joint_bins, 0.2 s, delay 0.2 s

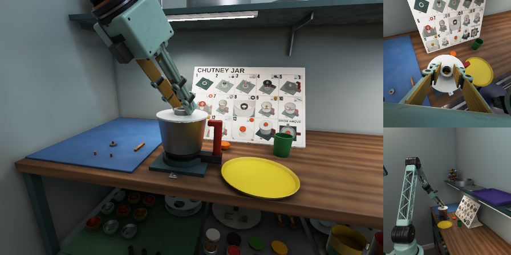R joints 0 31 106 -46 59 128, 728 -209 174, -8 -62 -78, -99 13 0, 41. Torso joints 31. Camera 416 180 266, 55 -78 -30, -81 -58 1

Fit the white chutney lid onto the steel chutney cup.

128 128 128 128 128 128 82 128
